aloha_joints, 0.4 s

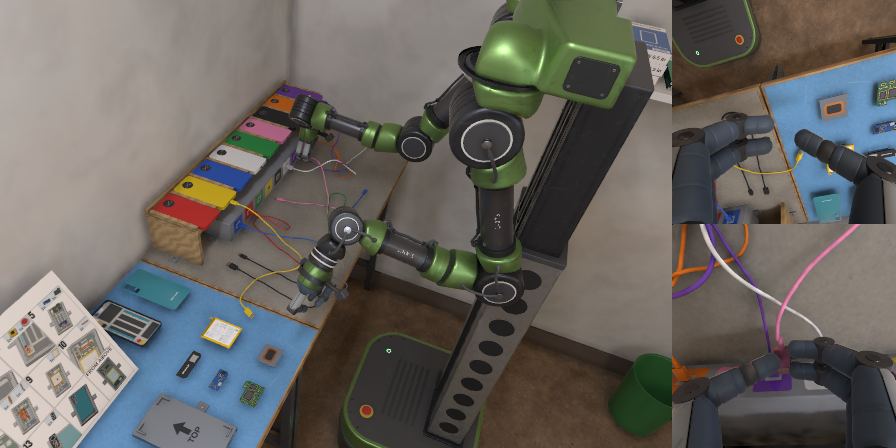R joints -2 20 76 -42 -93 -90, 601 -281 65, 6 -3 -100, 0 100 -3, 7, tips 0 -12 128, 12 12 130, -12 11 131. L joints 12 -26 133 -33 -81 -123, 328 331 122, 8 1 -100, 34 94 3, 18, tips 0 18 129, 12 -17 131, -12 -17 131. Torso joints 749. Base. Camera 83 1015 1063, 21 -70 -68, -93 -36 9
[0.205, -0.451, 2.323, -0.578, -1.408, -2.144, 0.15, 0.000, 0.018, 0.129, 0.012, -0.017, 0.131, -0.012, -0.017, 0.131, -0.035, 0.343, 1.325, -0.732, -1.621, -1.565, 0.05, 0.000, -0.012, 0.128, 0.012, 0.012, 0.130, -0.012, 0.011, 0.131, 0.749, 0.000, 0.000, 0.000]

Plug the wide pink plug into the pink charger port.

[0.205, -0.451, 2.323, -0.578, -1.408, -2.144, 0.15, 0.000, 0.018, 0.129, 0.012, -0.017, 0.131, -0.012, -0.018, 0.131, 0.116, 0.404, 1.163, -0.729, -1.447, -1.613, 0.00, 0.000, 0.007, 0.114, 0.012, -0.003, 0.121, -0.012, -0.006, 0.119, 0.749, 0.000, 0.000, 0.000]
